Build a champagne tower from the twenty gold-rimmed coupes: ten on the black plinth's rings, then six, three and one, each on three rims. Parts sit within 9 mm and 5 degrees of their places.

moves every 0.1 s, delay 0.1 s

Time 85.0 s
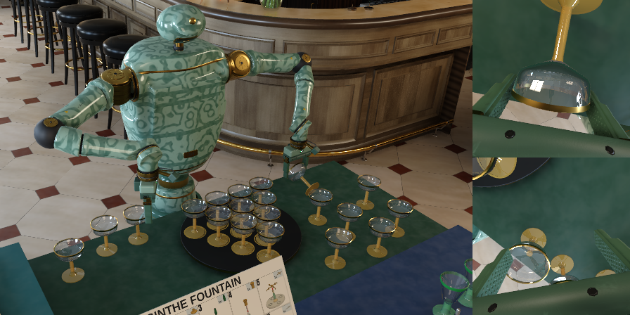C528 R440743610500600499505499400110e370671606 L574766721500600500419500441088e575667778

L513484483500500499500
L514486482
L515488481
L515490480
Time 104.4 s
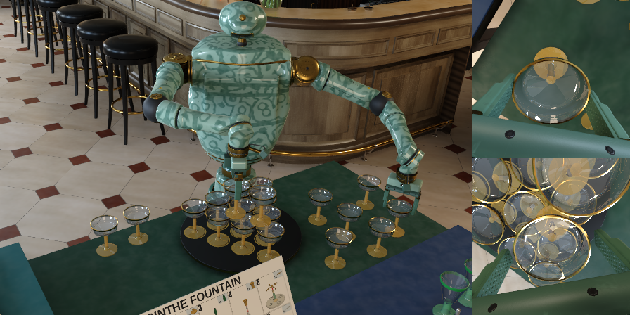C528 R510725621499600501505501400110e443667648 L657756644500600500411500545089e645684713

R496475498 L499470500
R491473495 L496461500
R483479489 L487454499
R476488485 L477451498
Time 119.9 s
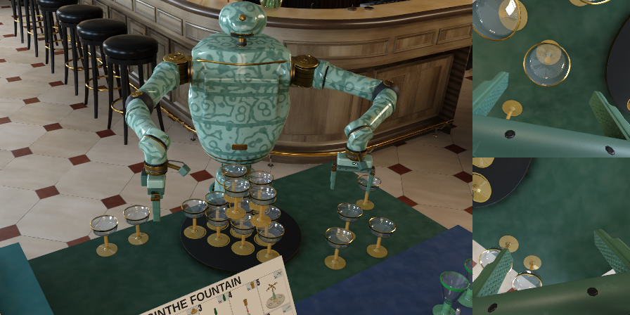C528 R451720582500600500505500400110e429666651 L609734636499600501401499515110e643668697

L501534500499504500500
L499519500
hold
hold
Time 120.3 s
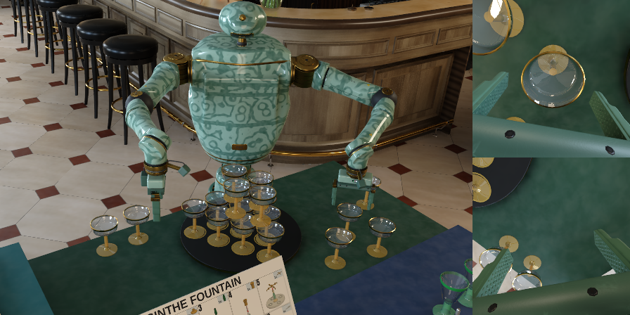C528 R451720582500600500505500400110e429666651 L611749635500600500402500521110e642674697

hold
hold
hold
L499506501
L498512501
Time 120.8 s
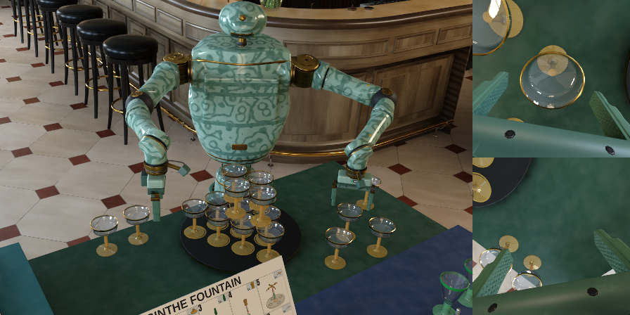C528 R451720582500600500505500400110e429666651 L610749635500600500402500521110e642674697

L499514501
L499513501
L500511501
L500508500
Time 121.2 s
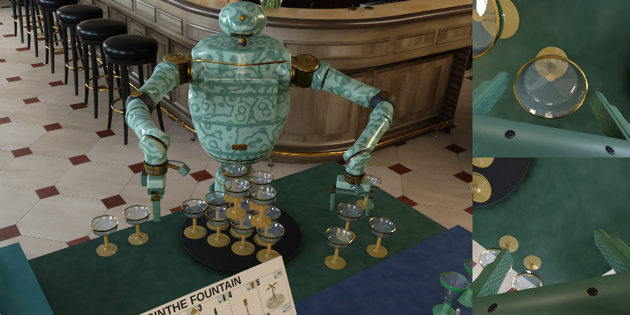C528 R451720582500600500506500400110e429666651 L610755635500600500402500521110e641676696

hold
hold
hold
L500500501500500500474
hold
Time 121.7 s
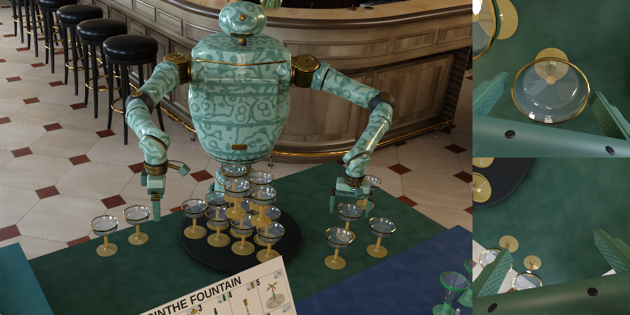C528 R451720582500600500505500400110e429666651 L610756635500600500402500521110e641677696

hold
hold
hold
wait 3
R490504505 L500491500
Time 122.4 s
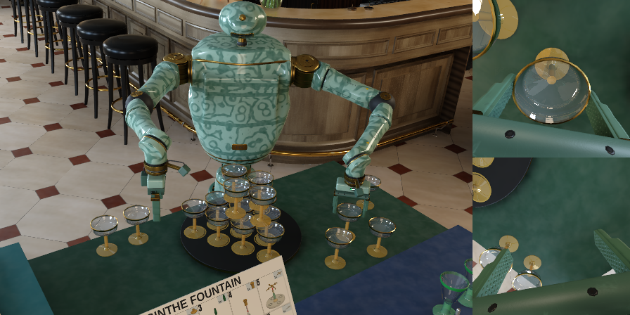C528 R451720582500600500505500400110e429666651 L610756635500600500402500521089e641677696

R480509511 L499482501
R473513515 L495472504
R472514516 L490466508500501500500
R471514516 L480467516500503500500
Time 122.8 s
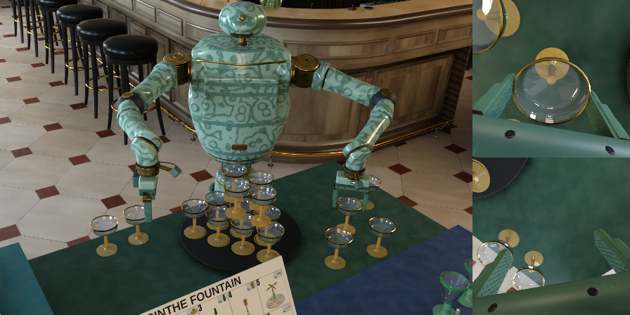C528 R442724586500600500505500400110e421669655 L609748636500600500402500521089e642675697

R472514516 L470471523500503500500
R471513516 L462476526500504500500
R471514515 L459478526500504500500
R471514515 L457480524500504500500
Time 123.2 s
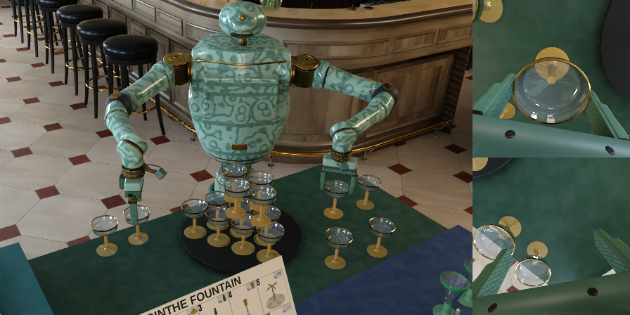C528 R431730593500600499505499400110e410672661 L596737646500600499403501526089e644671699

R472514516 L456480522500504501500
R472514516 L454480520501505501500
R471513515 L454479518500505500500e484491470
R471514515 L453479515500505500500
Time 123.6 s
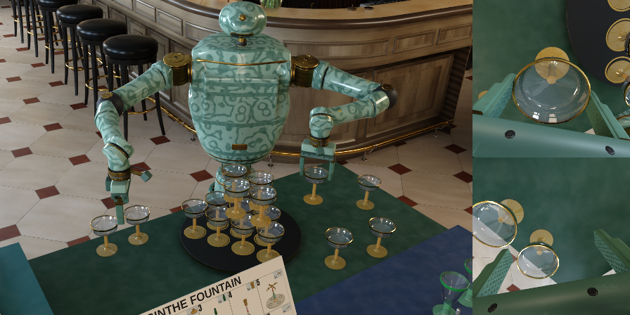C528 R419736599500600499506499400110e401675668 L578729655500600500405500532089e641669692

R472514515 L452479512500505500500
R472515515 L451480509500505501500
R473516514 L451480506500505501500
R478520512 L451480504500504501500
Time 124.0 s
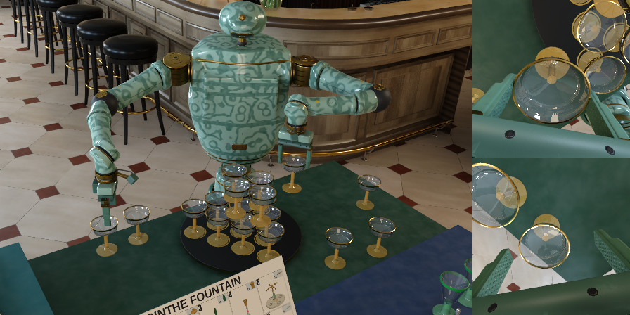C528 R407742605500600500505500400110e395677675 L558721660500600500408501539089e630664677

R484522509 L451480502500504500500
R492516505 L450481499500504500500
L452485497500503501500e454489474
R500499500500500500500 L463496497500502501500
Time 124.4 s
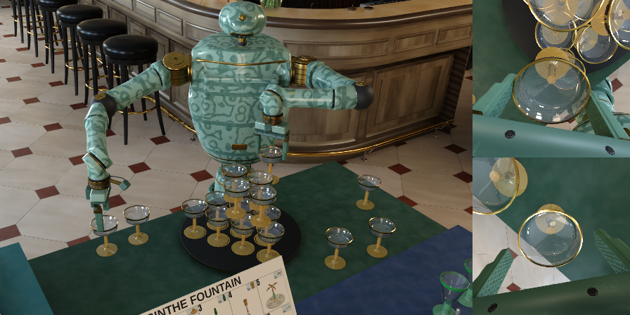C528 R401750608500600500505500400110e393679679 L537713660501600500410501544089e611657662

L477506498
L489507499
hold
hold
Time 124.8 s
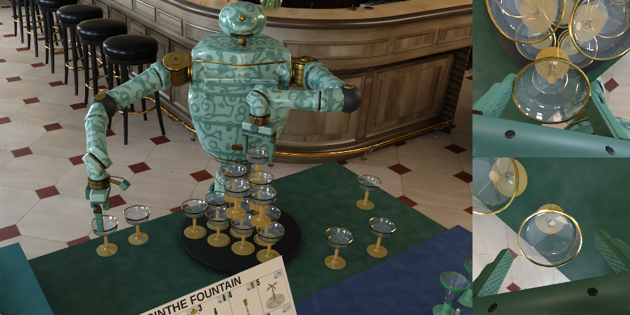C528 R401750608500600500505500400110e393680679 L528714660500600500411500545089e600657657

R500500501
R500501501 L500501500
R501505502 L499509498502500500500
R502510502 L498518497503500499500
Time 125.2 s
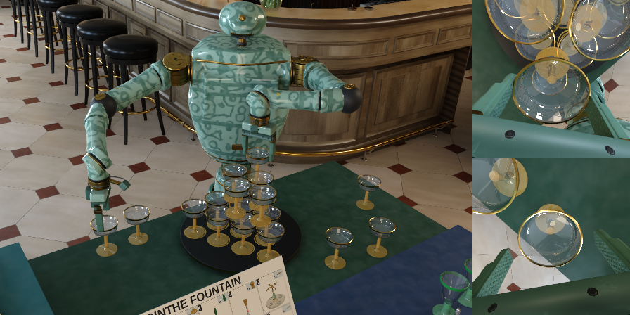C528 R401750608500600500505500400110e393680679 L528715660500600500411500545089e600658657

R501514502 L498521497
R500514501 L499518499501500500500
R500510501 L500512501
R501507500 L501507501
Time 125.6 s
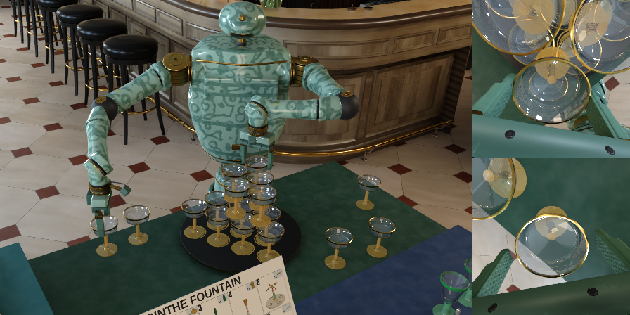C528 R402756609500600500505500400110e393682679 L527723658501600504411499545089e599664657

L501503501
hold
hold
R500500501500500500474 L500500500500500500521
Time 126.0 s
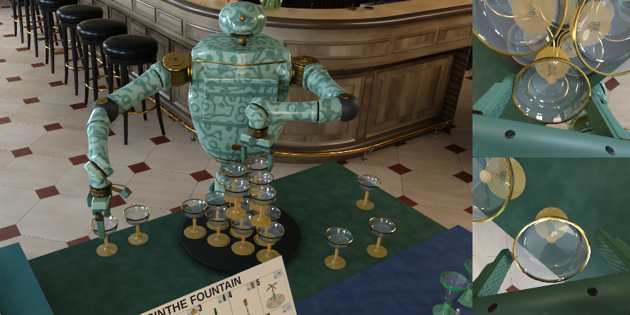C528 R402757609500600500505500400110e394683678 L528725658501600504411499545089e599665657

hold
hold
L500500501
hold
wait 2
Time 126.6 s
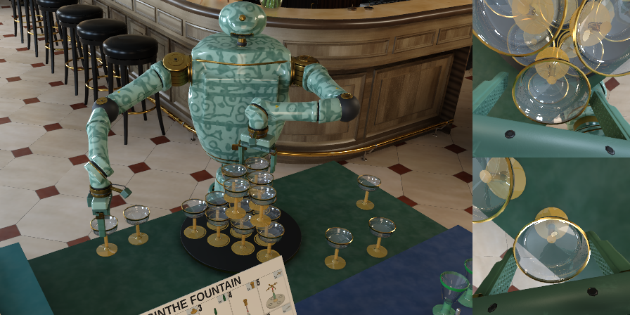C528 R402757609500600500505500400089e394683678 L527725658501600504411499545110e599665657

hold
hold
R500499501
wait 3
R500491501 L500492500
R500482501 L501483500e501490500
R500470500 L503472499e503482501
R501461501 L508466498e508476503
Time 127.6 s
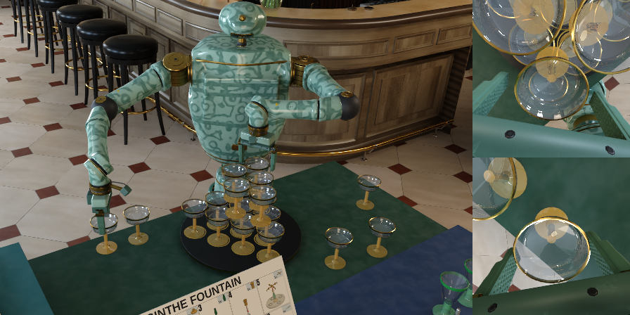C528 R402754609500600500505500400089e393681679 L528722658501600504411499545110e599663657

R502453501 L524471491e522481510
R505450502 L539483485
R511450503 L548498481
R518452505 L550510481
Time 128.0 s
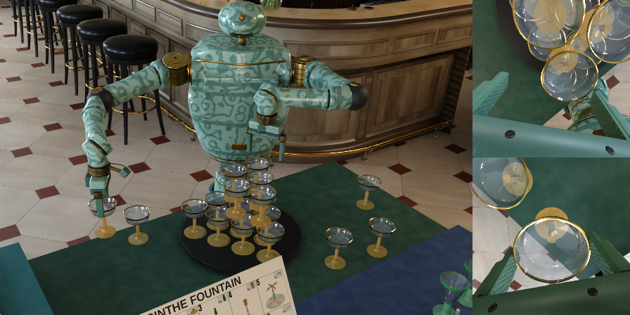C528 R402736609500600500505500400089e390674681 L536710655500600503411499545110e608656661

R525456508 L549516481
R532461510 L549517480499500499500
R539468512 L549518481e529518526
R543474512e505486491 L549518481
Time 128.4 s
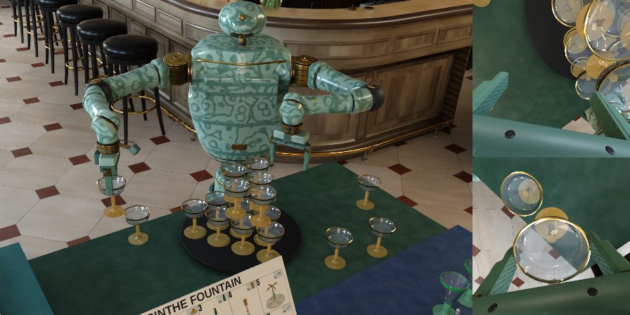C528 R412718612500600499505499400089e388667681 L557716646500600503411499545110e624662671

R547481513 L549518481
R549485514 L549517480
R549490515 L549518481
R550493515 L548518481499500500500
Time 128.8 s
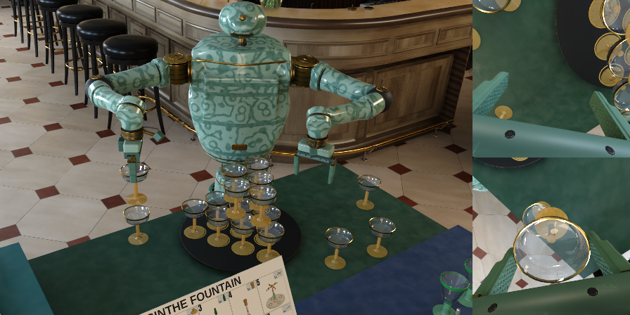C528 R431710617500600499505499400089e391663677 L577723637500600502411499545110e633668681

R551495515 L548518481
R551496515 L549518480
R550496515 L548517480
R549497515 L548517481
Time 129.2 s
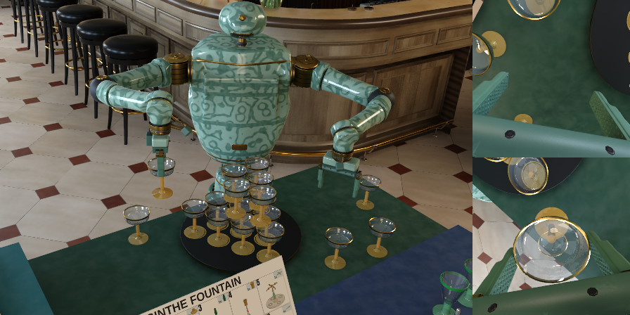C528 R452708622500600500505500400089e397660670 L598731629500600502411499545110e637671688

R549497515 L548518481
R549498515 L548518480499500500500
R548504514 L547519480
R544510513 L544520481
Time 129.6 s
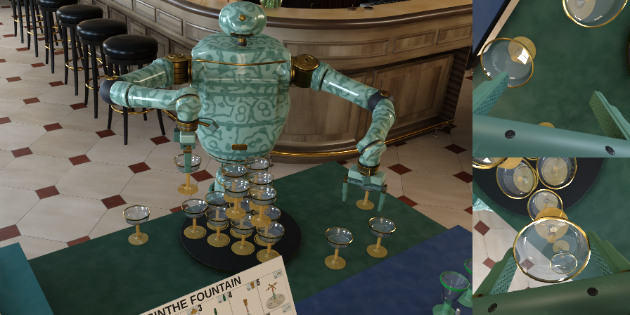C528 R472707628500600500505500400089e408658661 L618738620500600501411499545110e637674689

R531517509 L533522486
R516520505 L521523491
R505514502 L508515495
L501505498
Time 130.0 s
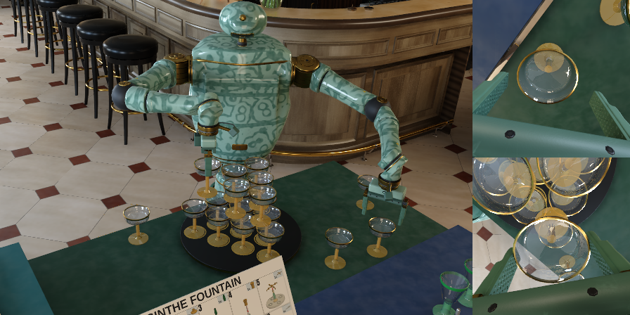C528 R486713632500600500506500400089e418661656 L633747614500600501411499545110e634679685

hold
hold
hold
hold
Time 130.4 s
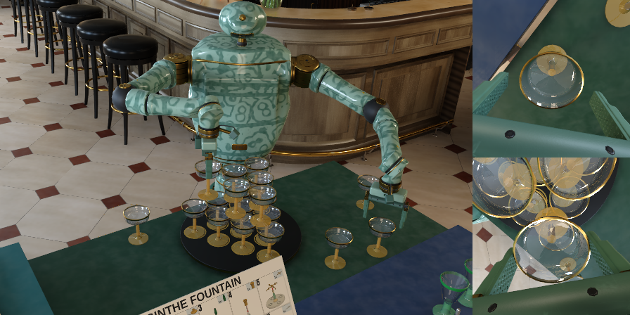C528 R487715632500600500506500400089e418662656 L634749614500600500411500545110e633679685

L499500500
R499499500
hold
L499499500
hold
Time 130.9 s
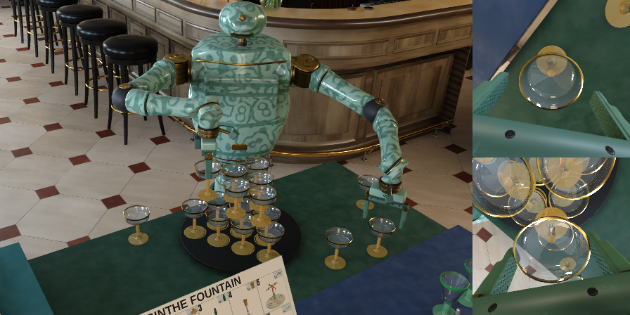C528 R486715632500600500506500400089e417662656 L633749614500600500411500545110e633680685

hold
R505509501 L500505501
R508518501 L500510502
R507521501 L501514502
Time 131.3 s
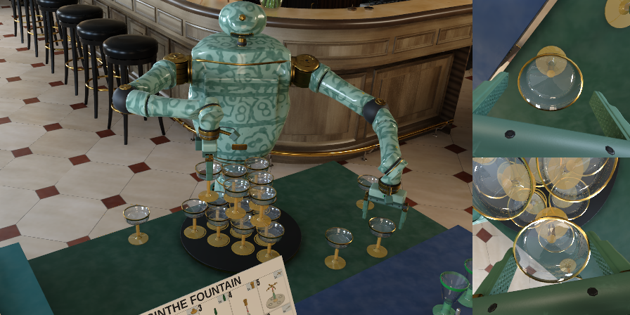C528 R487717632500600500506500400089e418663655 L633750614500600500411500545110e633680684

R503518500 L501513501
R500513501500500500500 L500510500
R499507501 L499507500
R500502501 L500504501
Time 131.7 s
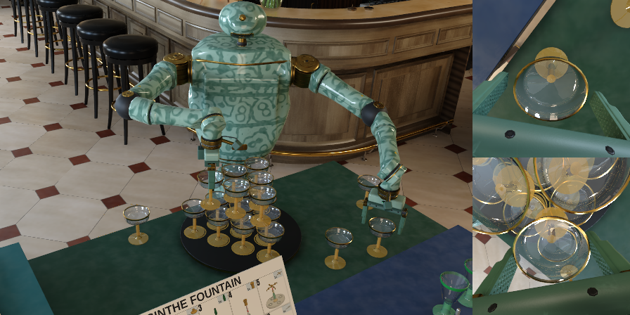C528 R489725632500600500506500400089e420668655 L633755614500600500411500545110e632682684

L500501501
hold
R500500500500500500521 L500499500500500500474
hold
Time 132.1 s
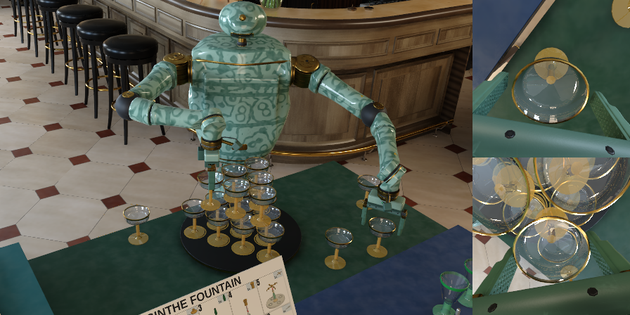C528 R489725632500600500506500400089e420668655 L633756614500600500411500545110e631683684

hold
hold
R499499501
hold
hold
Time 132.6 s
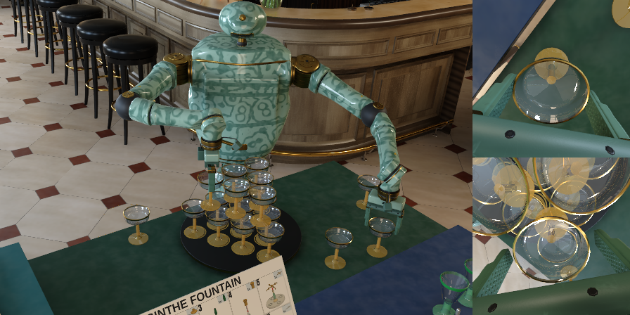C528 R489725632500600500506500400110e420668655 L633756614500600500411500545089e631683684

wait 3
L500499501
hold
hold
R500492501 L500492501
R499483500 L500482501
R496475497 L499470501
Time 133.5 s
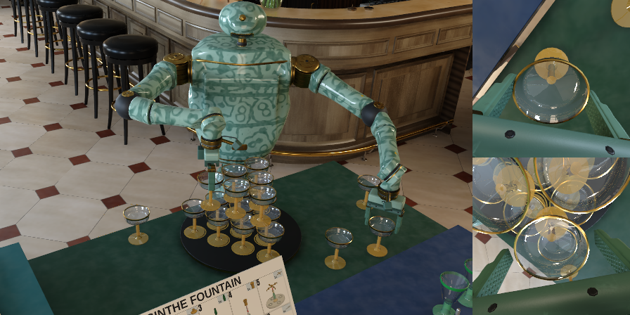C528 R489723632500600500506500400110e420668655 L633754614500600500411500545089e632682684

R491473493 L496461501
R483479487 L491453500
R477488481 L484449500
R473496478 L476450501500500500500
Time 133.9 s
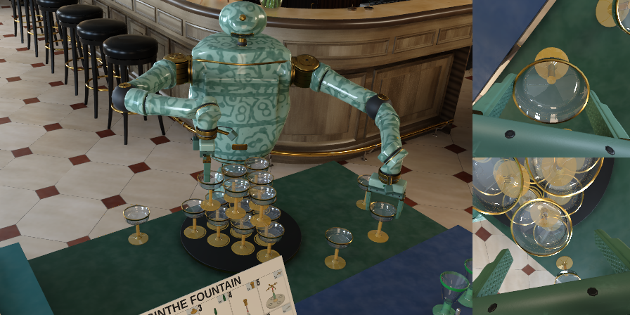C528 R484714628500600500506500400110e417661656 L631738614500600500411500545089e635676686

R472499478 L469453501
R472501478 L463458502
R472501477 L458463502500500500500
R473501477 L453468503
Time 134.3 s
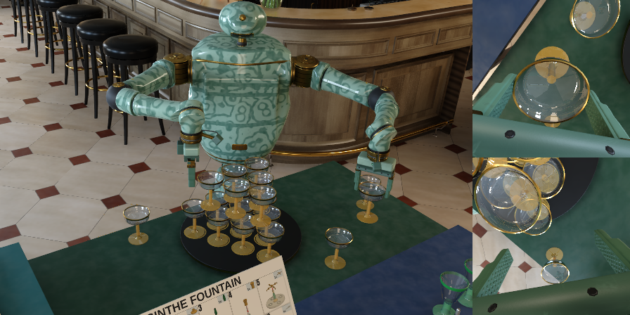C528 R472713618500600501506501400110e412662659 L617719615500600500411500545089e636669685

R473501477 L451471503
R472501478 L449475503
R472501478 L447477503
R472501477 L446479503
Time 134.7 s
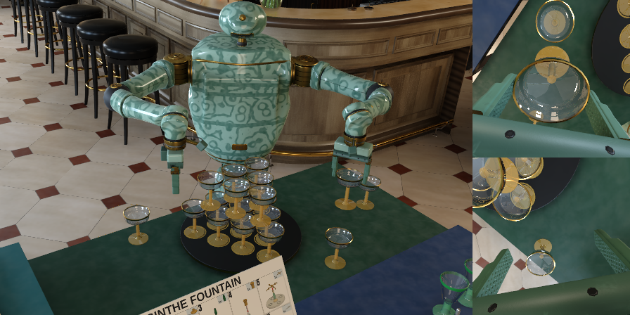C528 R460714609500600501506501400110e410663660 L597708617500600500411500545089e633663680

R472501477 L447479503499500500500
R473502478 L447480503
R474504479 L447480504
R478511482 L447480504
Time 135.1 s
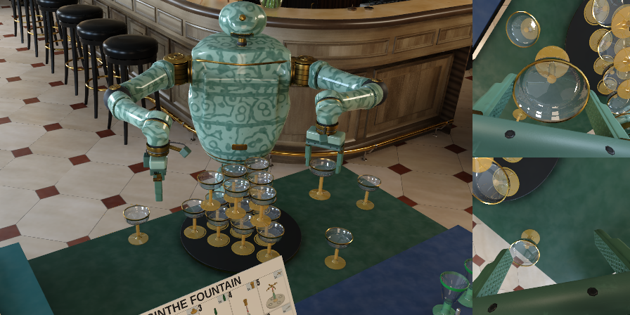C528 R449715599500600501506501400110e410665660 L575700618501600500411501545089e624657672

R483516486 L447479503
R491512492 L447479503
L448480504
L448480504
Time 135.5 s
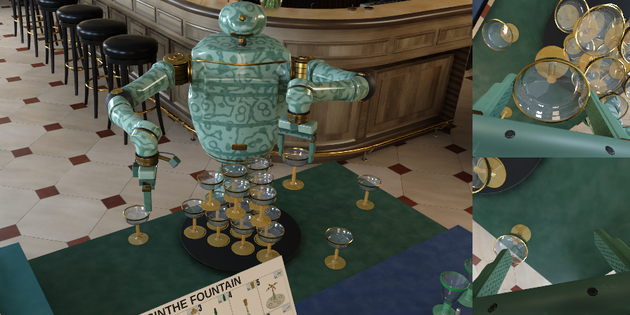C528 R442720594500600501506501400110e411668660 L553692620500600501411500545089e611649663

L448480504
L448482504499500500500
L451485504
L463496503
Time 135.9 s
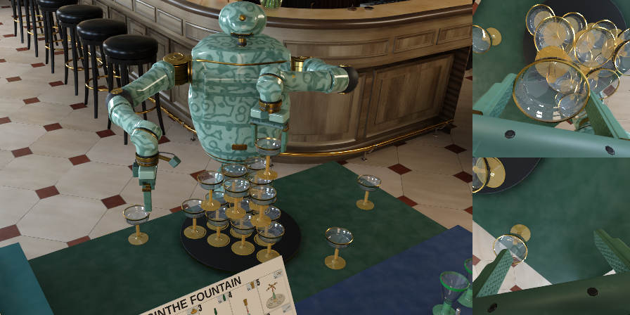C528 R443720594500600500506500400110e411668660 L531685622501600500411500545089e594641658

L477506502
L490508501
hold
hold
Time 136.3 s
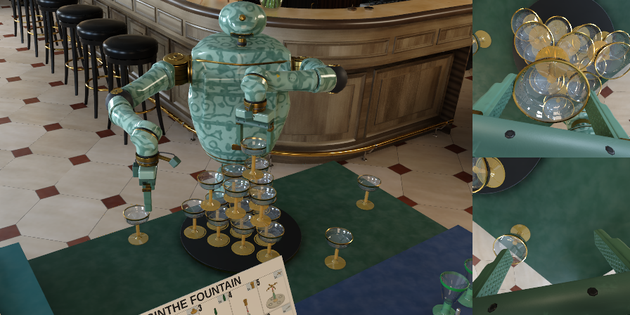C528 R443720594500600500506500400110e411668660 L522686622500600500411500545089e585640656

hold
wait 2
R501499501 L501499501
hold
hold
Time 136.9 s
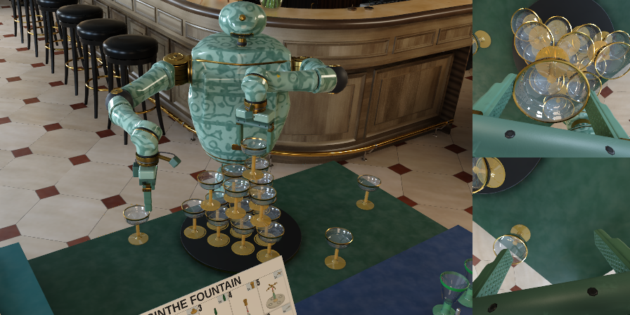C528 R443720594500600500506500400110e411668660 L522686622500600500411500545089e585640656

hold
L499499500503500499500
L498500500506500498500
L499508500
L499515501
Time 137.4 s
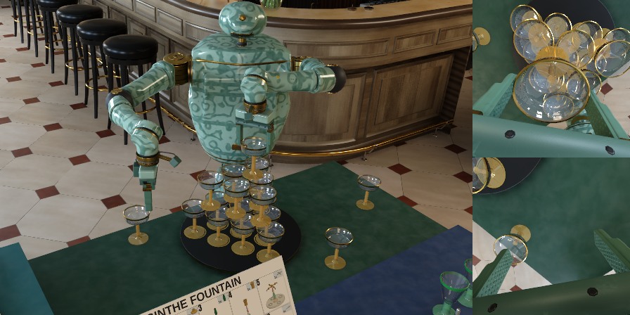C528 R443720594500600500506500400110e411668660 L522686622502600505411499545089e583640655

L501519501
L501517501
L500513501
L499508501500500500521e502510499
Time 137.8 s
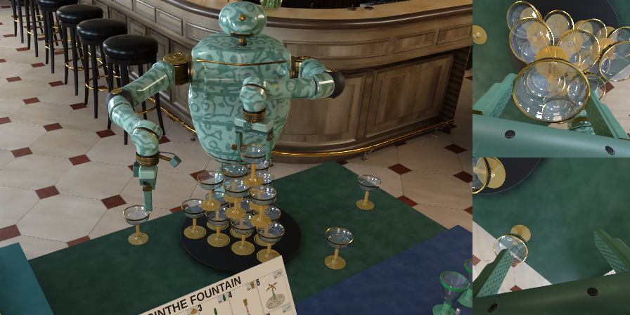C528 R443720594500600500506500400110e411668660 L522693622502600505411499545089e583645654

hold
hold
hold
L500500501
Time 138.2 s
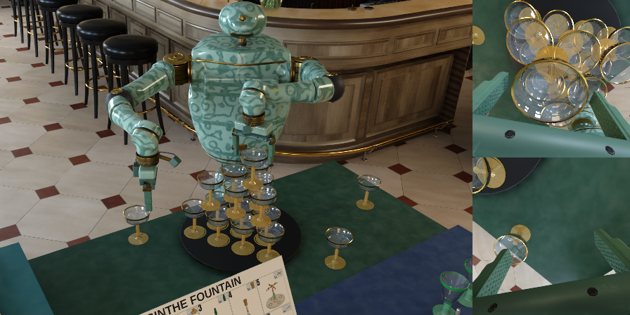C528 R443720594500600500506500400110e411668660 L522696622502600506411499545110e584647654

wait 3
L500492501
L501483500
L507474498
L516471495
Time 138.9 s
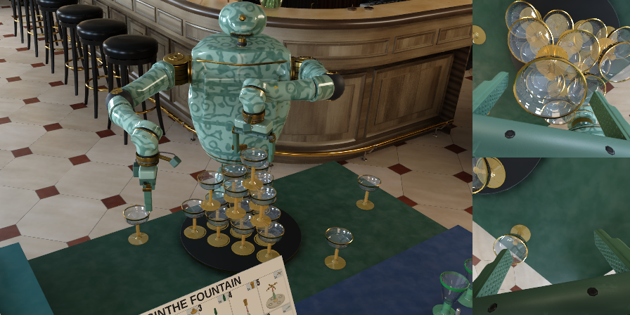C528 R443720594500600500506500400110e411668660 L522693622502600506411499545110e583645654

L531480490
L544493486
L551502484
L552504484
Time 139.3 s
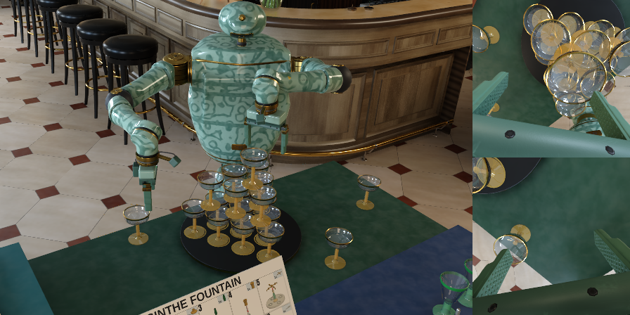C528 R443720594500600500506500400110e411668660 L534685618502600505411499545110e591641657

L551505484499500500500
L551505484
L551506484e524515508
L551507484499500500500
